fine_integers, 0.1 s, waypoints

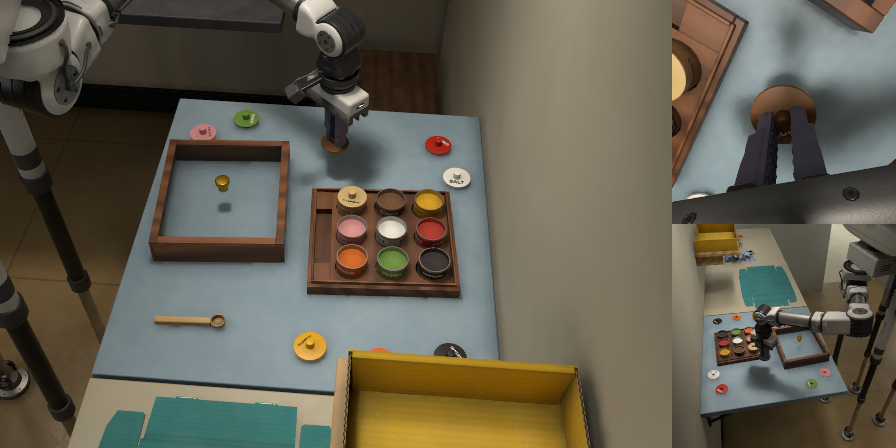R 704 67 92, -1 -1 -100, -59 81 0, 12. Base. Camera 573 -955 1026, 9 65 -75, 99 -11 2
70432,6737,9233,9767,-29773,59,1242,0,0,0

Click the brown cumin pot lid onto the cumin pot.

76446,-1641,9170,9779,-29767,16,622,-15,2,0
